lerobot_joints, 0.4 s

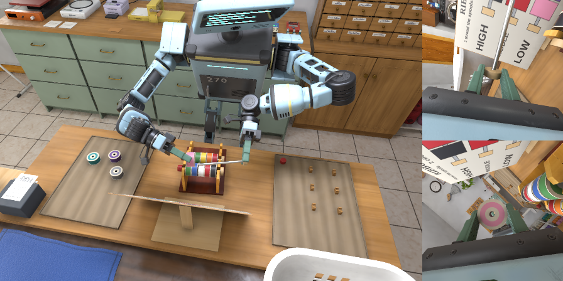R joints 79 32 -36 91 -80 57 79, 611 -79 215, 26 92 -29, -56 -9 -82, 51. L joints 133 33 -110 124 -154 82 19, 582 115 213, 91 0 -41, -40 -7 -91, 30. Torso joints 389. Base. Camera 1198 96 955, -68 -11 -73, -16 99 0
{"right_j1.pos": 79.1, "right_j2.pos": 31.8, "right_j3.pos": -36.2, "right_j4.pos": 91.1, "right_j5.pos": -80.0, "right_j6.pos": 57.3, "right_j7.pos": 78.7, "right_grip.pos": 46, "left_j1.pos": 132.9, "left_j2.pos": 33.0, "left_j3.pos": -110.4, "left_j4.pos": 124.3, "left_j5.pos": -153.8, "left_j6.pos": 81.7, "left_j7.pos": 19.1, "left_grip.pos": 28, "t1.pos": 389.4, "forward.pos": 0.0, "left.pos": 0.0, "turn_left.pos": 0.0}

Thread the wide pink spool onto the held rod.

{"right_j1.pos": 79.5, "right_j2.pos": 30.1, "right_j3.pos": -36.6, "right_j4.pos": 87.6, "right_j5.pos": -79.9, "right_j6.pos": 57.4, "right_j7.pos": 76.1, "right_grip.pos": 37, "left_j1.pos": 132.9, "left_j2.pos": 33.0, "left_j3.pos": -110.4, "left_j4.pos": 124.4, "left_j5.pos": -154.0, "left_j6.pos": 81.7, "left_j7.pos": 19.1, "left_grip.pos": 0, "t1.pos": 389.5, "forward.pos": 0.0, "left.pos": -0.1, "turn_left.pos": 0.0}
